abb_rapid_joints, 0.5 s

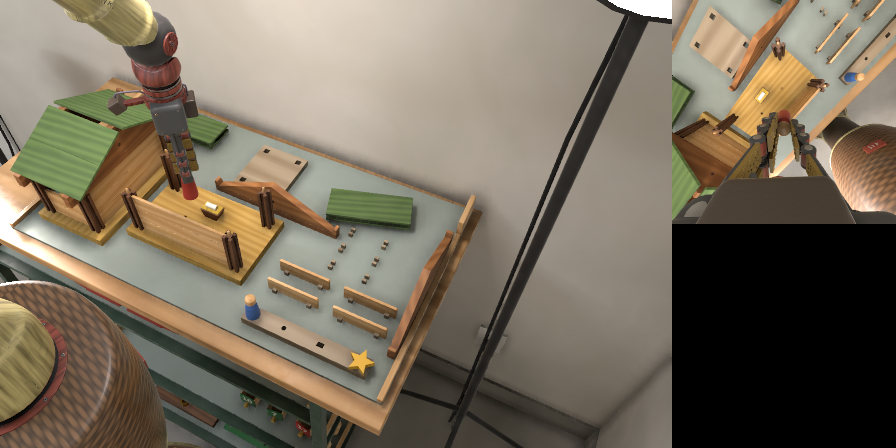R joints -20 4 37 104 -1 36 54, 472 162 246, 0 -1 -100, -54 -84 1, 19. Torso joints 378. Base. Camera 95 -572 1025, 47 43 -77, 68 -73 0
MoveAbsJ [-20.4,3.6,36.8,103.6,-0.9,36.2,53.5], vmax, fine, tool0;
g_MoveTo 18.5;
Set_torso [377.8];
Set_base [0.0,0.0,0.0];

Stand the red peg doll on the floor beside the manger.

MoveAbsJ [-27.0,12.5,39.1,97.3,-0.6,30.9,92.1], vmax, fine, tool0;
g_MoveTo 0.0;
